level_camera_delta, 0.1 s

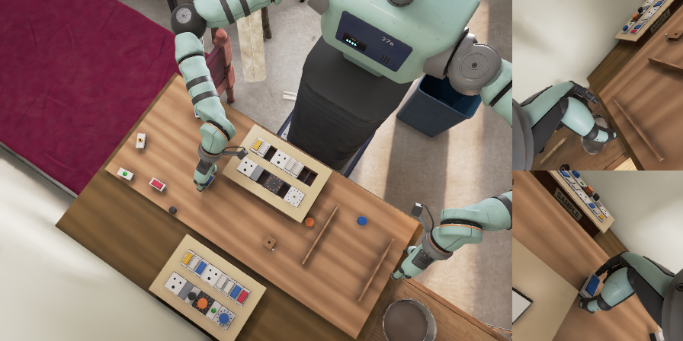R -142 1060 238, 0 100 0, -57 0 -82, 32, tips 12 8 104, 13 68 105, 5 36 63. L 352 937 1, -1 100 0, 56 0 83, 36, tips 13 -6 104, 13 -73 105, 5 -37 63. Base. Camera 1107, 0 97 24, 100 0 0

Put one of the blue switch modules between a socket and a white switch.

R500502500500500500494t501504500i500495500m500500500 L500500500500500500499t500500500i500500500m499500500 B500500500
